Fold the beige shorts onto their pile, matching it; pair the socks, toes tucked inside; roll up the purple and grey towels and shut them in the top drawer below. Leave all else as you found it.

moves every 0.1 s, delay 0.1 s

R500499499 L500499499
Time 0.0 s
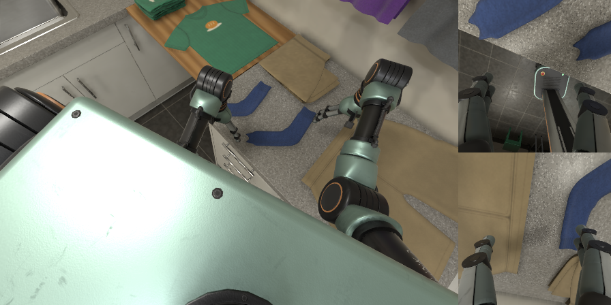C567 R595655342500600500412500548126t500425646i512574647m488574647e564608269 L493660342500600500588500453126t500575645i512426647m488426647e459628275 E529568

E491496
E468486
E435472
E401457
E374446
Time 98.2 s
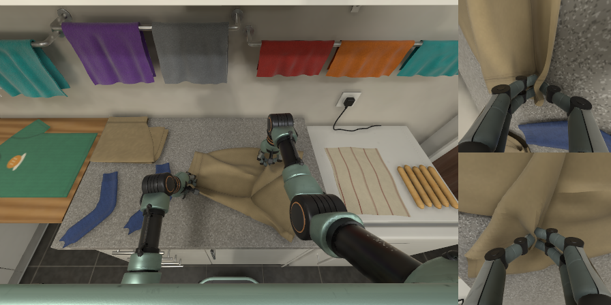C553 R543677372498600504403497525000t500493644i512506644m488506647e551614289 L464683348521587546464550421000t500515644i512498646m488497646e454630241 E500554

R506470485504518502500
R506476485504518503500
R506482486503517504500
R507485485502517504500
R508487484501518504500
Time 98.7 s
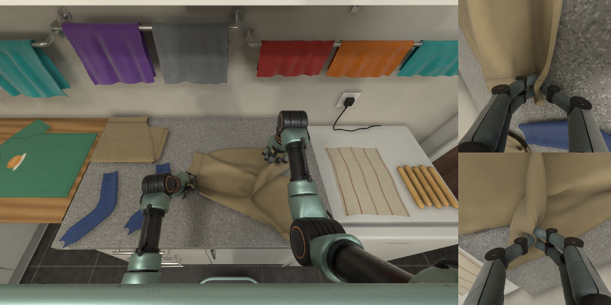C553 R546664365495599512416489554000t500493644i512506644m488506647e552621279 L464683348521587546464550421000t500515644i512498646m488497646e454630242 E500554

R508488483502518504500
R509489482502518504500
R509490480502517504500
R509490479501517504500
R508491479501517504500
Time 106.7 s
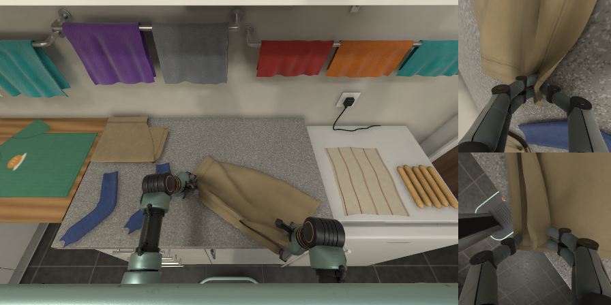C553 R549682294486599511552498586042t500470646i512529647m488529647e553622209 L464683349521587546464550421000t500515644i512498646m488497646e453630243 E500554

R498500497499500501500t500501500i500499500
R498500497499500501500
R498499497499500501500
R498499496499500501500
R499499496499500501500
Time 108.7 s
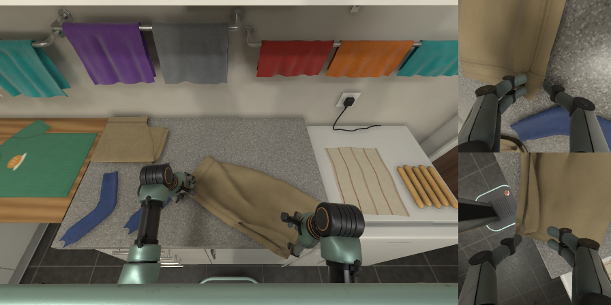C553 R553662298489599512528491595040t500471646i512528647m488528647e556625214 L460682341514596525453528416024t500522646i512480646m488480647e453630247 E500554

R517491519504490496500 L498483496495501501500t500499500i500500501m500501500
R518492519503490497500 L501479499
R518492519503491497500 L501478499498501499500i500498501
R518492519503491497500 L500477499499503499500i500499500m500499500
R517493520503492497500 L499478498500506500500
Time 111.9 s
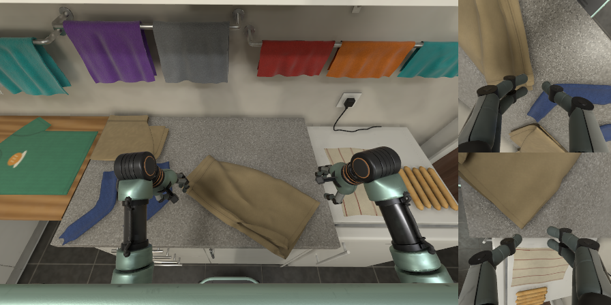C553 R582653332496597524482476595040t500471646i512528647m488528647e606620243 L460659328519597518426526438022t500520646i512481647m488481647e457630242 E500554

B483449525
B481443527
R501500499 B480438529
B480436531
B480434533
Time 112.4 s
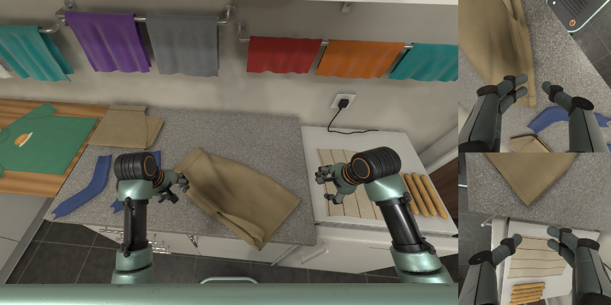C553 R581653332496597524482476595040t500471646i512528647m488528647e605620244 L459658329518597518426526438022t500520646i512481647m488481647e456630242 E500554

B481438531
B482441529
B483447526
B485452523
B488463518
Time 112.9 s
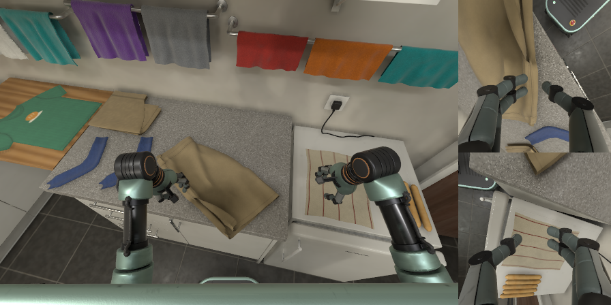C553 R581654332495597524482476595040t500471646i512528647m488528647e602620245 L458658329518597518426525438022t500520646i512481647m488481647e453630243 E500554

B491473513
B494485508
hold
hold
hold
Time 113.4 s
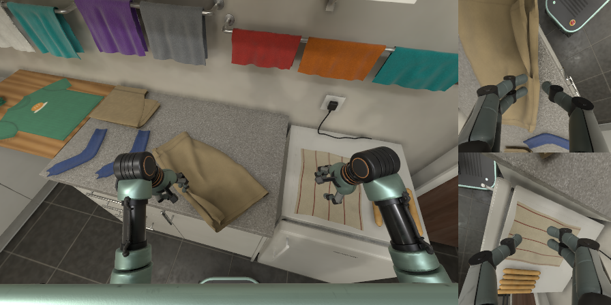C553 R580654332495597524482476595040t500471646i512528647m488528647e599621245 L458658329518597518426525438022t500520646i512481647m488481647e450630244 E500554

hold
hold
hold
hold
hold
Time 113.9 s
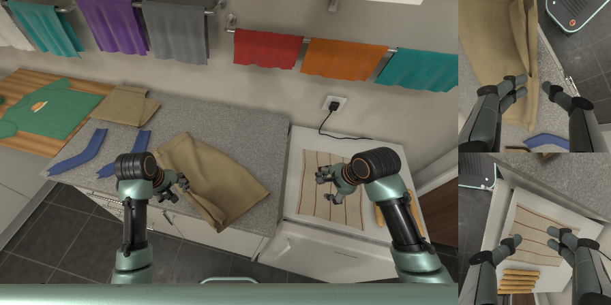C553 R581654332495597524482476595040t500471646i512528647m488528647e601620244 L458658329518597518426525438022t500520646i512481647m488481647e452630244 E500554

hold
hold
hold
B498496508
B495487524
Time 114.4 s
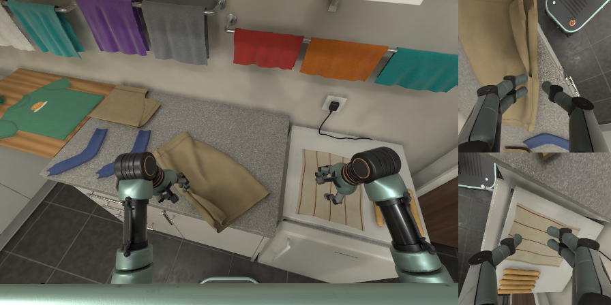C553 R581654332495597524482476595040t500471646i512528647m488528647e602620244 L459659329518597518426526438022t500520646i512481647m488481647e453630243 E500554

B492477542
B490469555
B489467559
B489470554
B492479541
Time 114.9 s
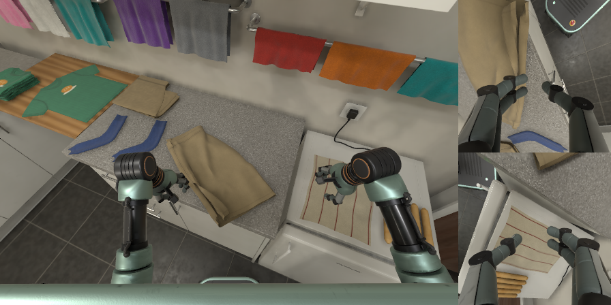C553 R581653332495597524482476595040t500471646i512528647m488528647e602620245 L458658329518597518426526438022t500520646i512481647m488481647e453630243 E500554

B496489522
hold
hold
hold
hold
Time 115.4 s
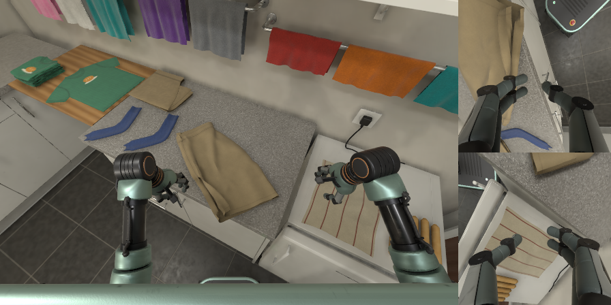C553 R581653332496597524482476595040t500471646i512528647m488528647e602620244 L459659329518597518426526438022t500520646i512481647m488481647e453630243 E500554

hold
hold
hold
hold
hold
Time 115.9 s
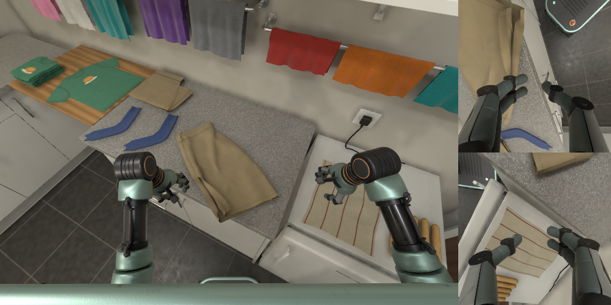C553 R581654332495597524482476595040t500471646i512528647m488528647e601620244 L458658329518597518426525438022t500520646i512481647m488481647e452630244 E500554

hold
R494501504499499500500t500494500i500506500m500505500 L501500502499496499500t500505500i500495500m500494500
R487503510498498500500t500486500i500514500m500514500 L503502505498492498500t500514500i500486500m500486500
R478505518498497500500t500484500i500517500m500516500 L503504510497488496500t500518500i500482500m500482500
R473507523497497500500 L503506513495484495500
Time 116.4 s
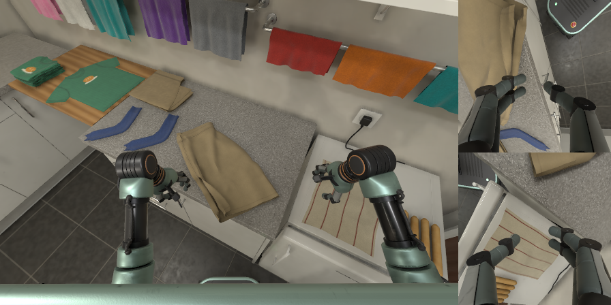C553 R577655335495597522481478596057t500462646i512536647m488536647e590625250 L459659331518597518431526432039t500529646i512473647m488473647e452630247 E500554

R470508525496497500500 L503506515495483496500
R471507524496496500500m500503500 L505505514495483496500
R471507523497496501500t500499500 L506505513495483496500
R471507522497496501500 L506505513495482496500
R472507523497496500500 L506505512495483496500
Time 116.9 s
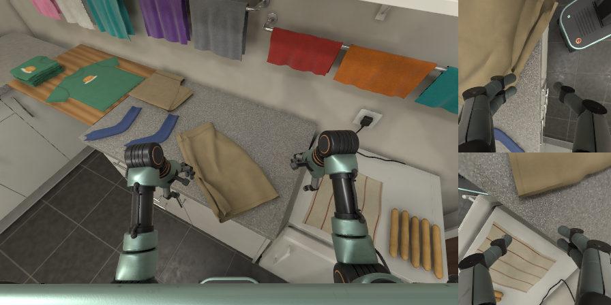C553 R563659347492599515475484595074t500454646i512545647m488545647e568627264 L462663338521597514457522413060t500539646i512462647m488462647e453629254 E500554

R472507524497496500500 L505505513494483496500
R471508524497496500500 L505505514494483496500
R471508524497496501500 L505505514494483497500
R471507524497496501500 L506505514494483498500
R473507524497497500500 L506505514493483498500
